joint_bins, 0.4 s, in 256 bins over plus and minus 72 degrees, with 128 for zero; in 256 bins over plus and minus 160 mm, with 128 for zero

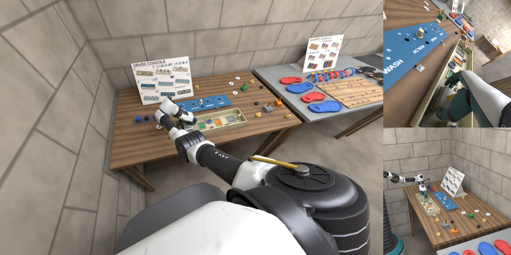R joints 47 -9 30 -41 -91 111, 565 -239 39, -1 1 -100, -17 -99 -1, 60, tips 15 9 125, 24 84 125, 7 84 126, -10 41 61, -22 40 55. Torso joints 428. Base. Head -25 52. Camera 62 -34 704, 55 -26 -79, -42 -91 0

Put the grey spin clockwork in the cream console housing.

128 128 128 128 128 128 159 128 128 128 128 128 128 128 128 128 128 128 131 128 127 131 128 128 128 128 128 128
